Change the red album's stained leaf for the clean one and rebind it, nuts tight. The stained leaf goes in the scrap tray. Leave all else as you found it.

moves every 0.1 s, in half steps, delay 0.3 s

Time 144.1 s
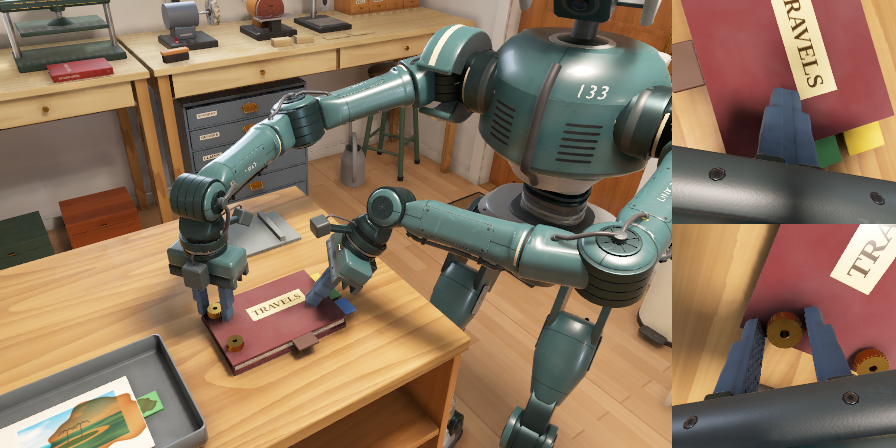C533 R453648407500600500599500488033e484594475 L492649414443582494490500600000e587599377

R500502500500380500500
R500502500500380500500
R498500500500378498500
R498500500500380498500
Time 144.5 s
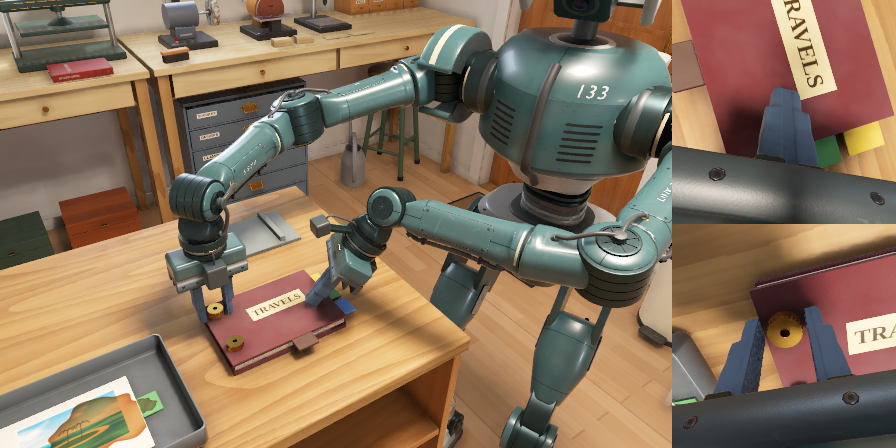C533 R453648407500600500572500569033e484592475 L492649414443582494490500600000e587599377

R500500500500378500500
R500500500500378500500
R498500500502380500500
R498502500502396500480
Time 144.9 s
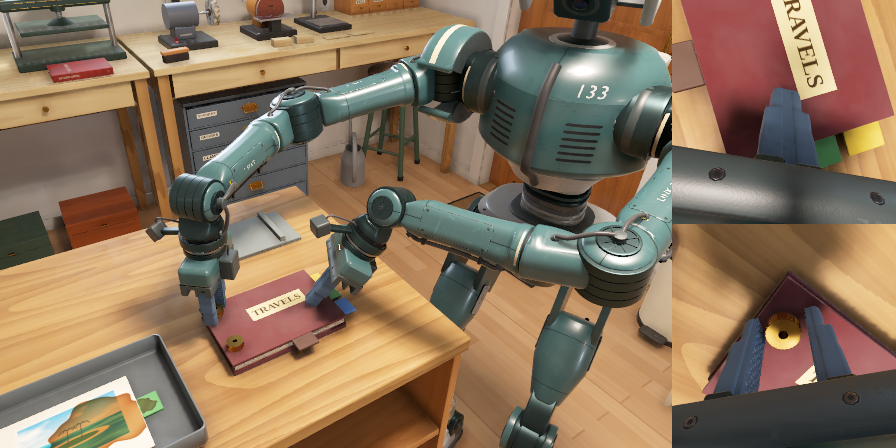C533 R453648407500600500492500600033e484591475 L492649414443582494490500600000e587599377

R500502498500478500500
R500502500500566500500e502510500
R498500500500610500500
R498500500500620500500
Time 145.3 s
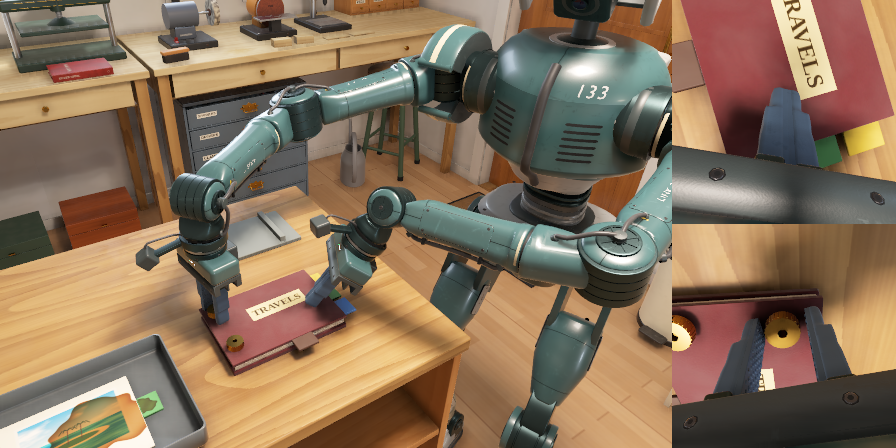C533 R453648407500600500426500567026e484591475 L492649414443582494490500600000e587599377

R498500500500622502500
R498500500500622502500
R498500500500622502500
R498500500500622502500
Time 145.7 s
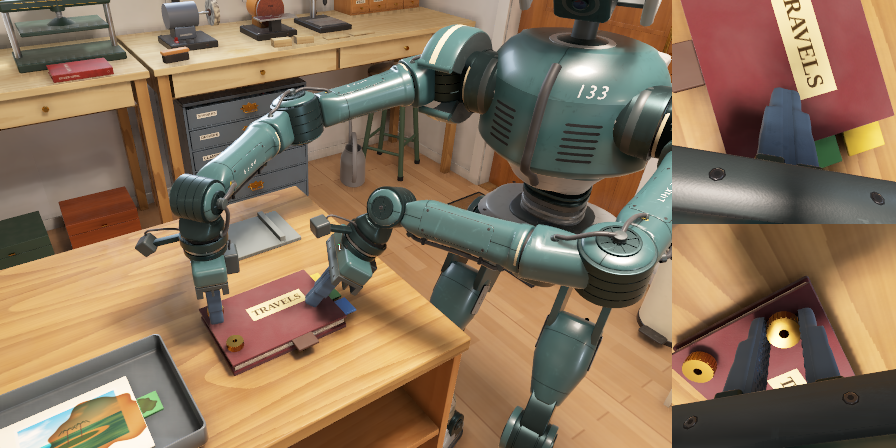C533 R453648406500600500494500600024e484592475 L492649414443582494490500600000e587599377

R498500500500622502500
R498500500500622502500
R498500500500622502500
R498500500500620502500
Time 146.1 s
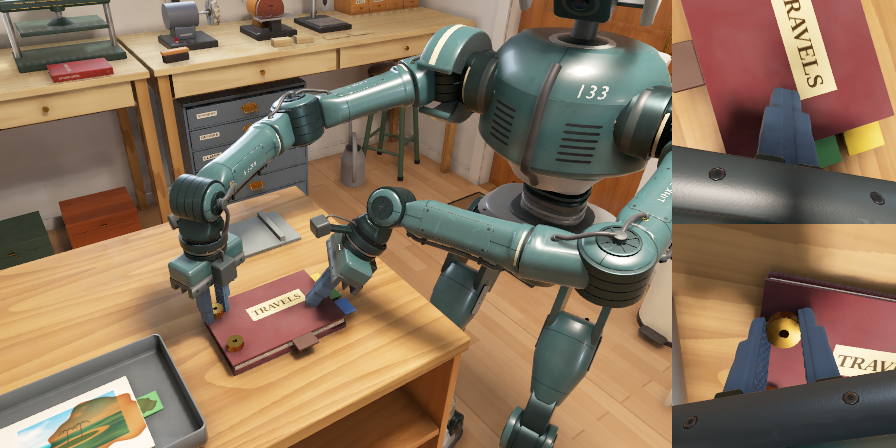C533 R453648406500600500573500568024e484593475 L492649414443582494490500600000e587599377

R498500500500622502500
R498500500500622502500
R498500500500620502500
R498500500500620502500
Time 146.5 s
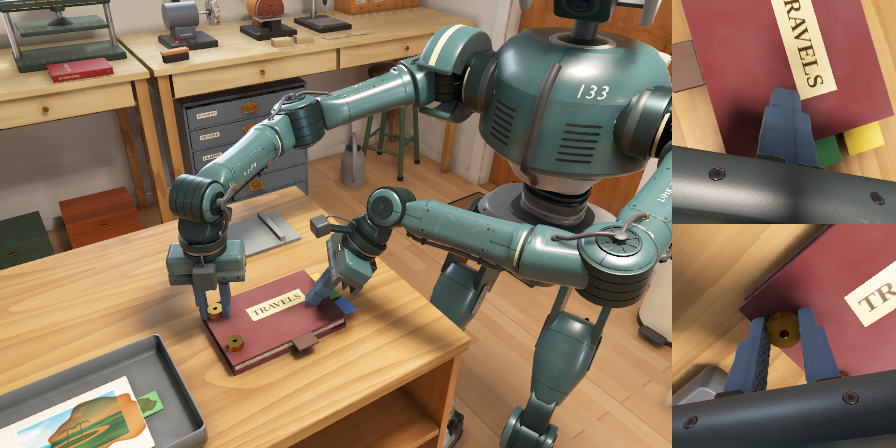C533 R453648407501600500599499486024e485594475 L492649414443582494490500600000e587599377

R498500500500622502500
R498500500500622502500
R498500500502622502500
R498500500502622502500
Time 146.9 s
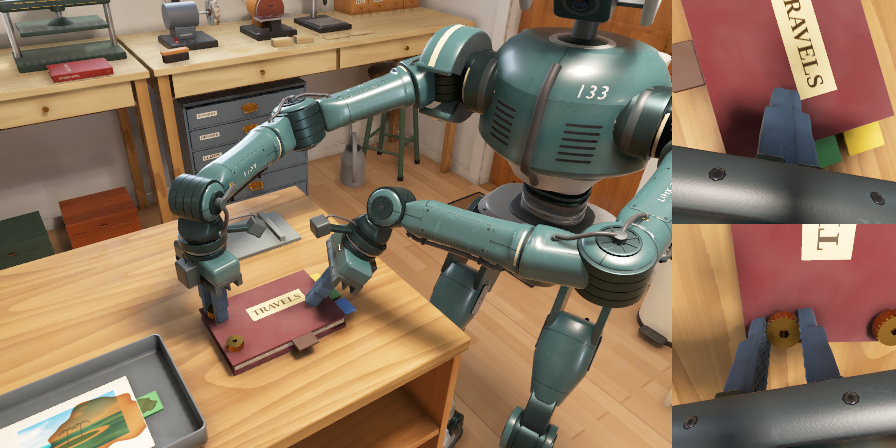C533 R453648407501600499543499410024e485596475 L492649414443582494490500600000e587599377

R498500500502622502500
R498500500500620502500
R500500500500620502500
R500500500500622500500
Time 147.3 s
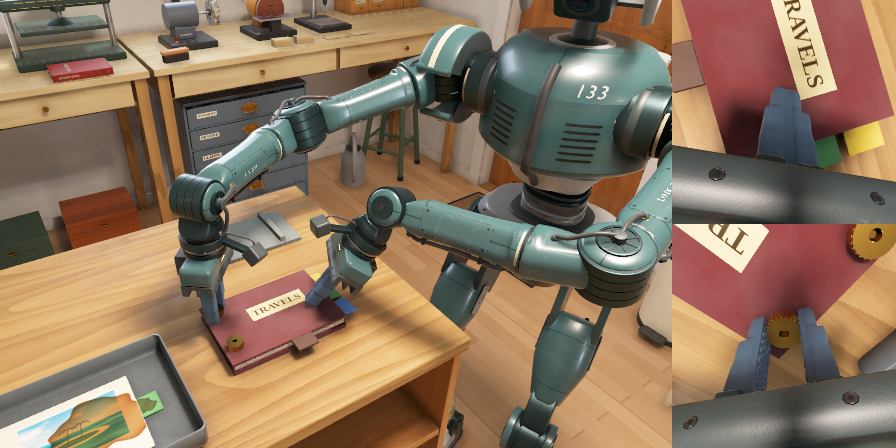C533 R453648407500600500467500406024e485597475 L492649414443582494490500600000e587599377

R500500500500622500500e503512496
R500500500500612500500
R500500500500572500500
hold
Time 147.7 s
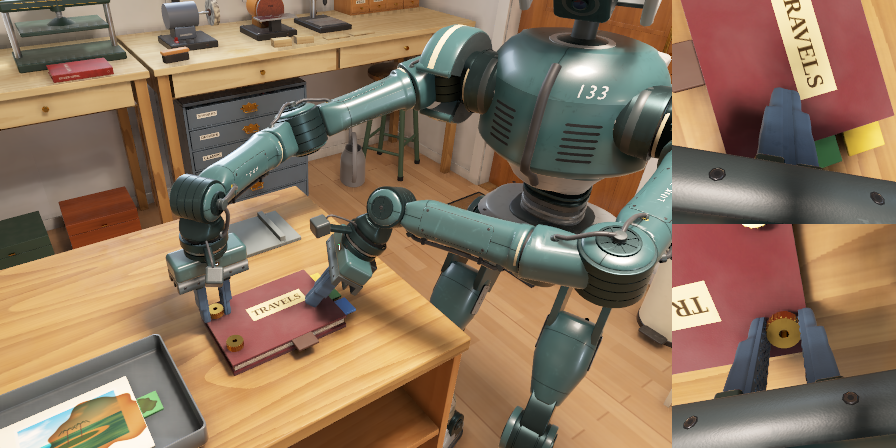C533 R453648407500600500406500466024e486599474 L492649414443582494490500600000e587599377

hold
hold
R498500500500452500510
R498500500500402500500
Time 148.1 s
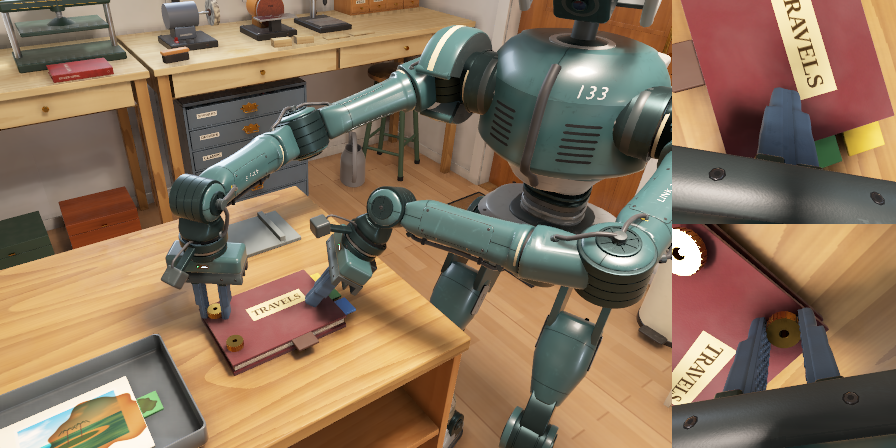C533 R453648407500600500400500508024e486599474 L492649414443582494490500600000e587599377

R500500500500380500500
R502502498500378500500
R500502498500378500500
R498500500500380500500
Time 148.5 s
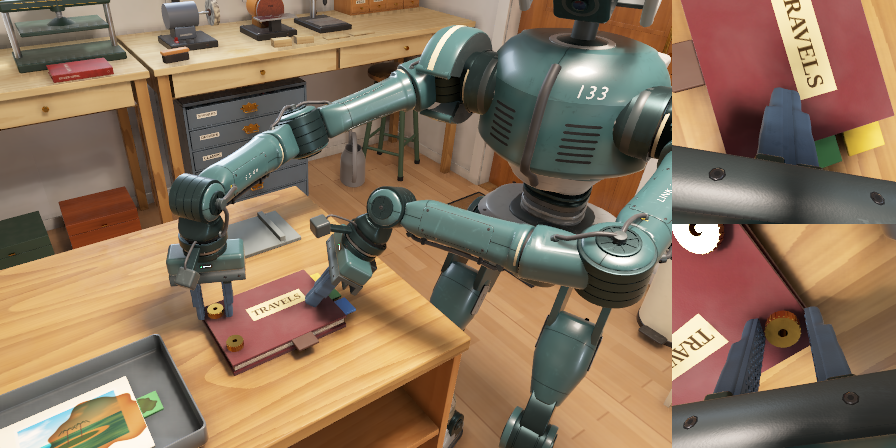C533 R453648407500600500407500464034e486598474 L492649414443582494490500600000e587599377

R498500500500380498500
R500500500502378498500
R500500500500378500500
R500500500500378500500
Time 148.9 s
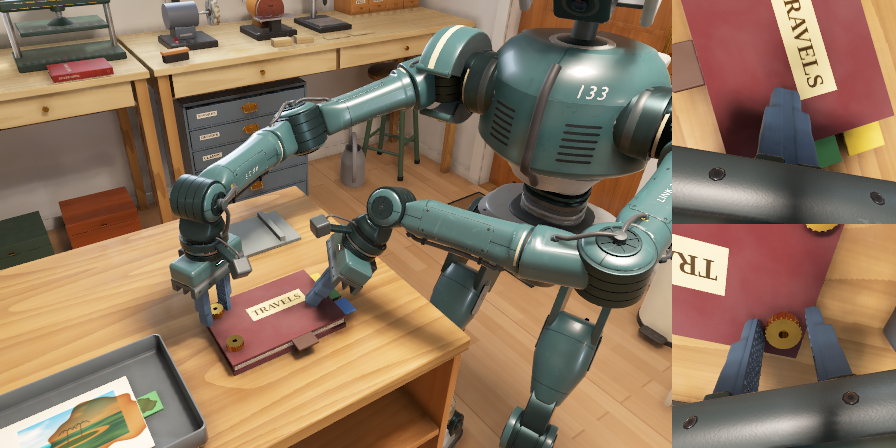C533 R453648407500600500469500405034e485596475 L492649414443582494490500600000e587599377

R498502500500378500500
R500502498500378500500
R500500500500378498500
R500500500500378498500
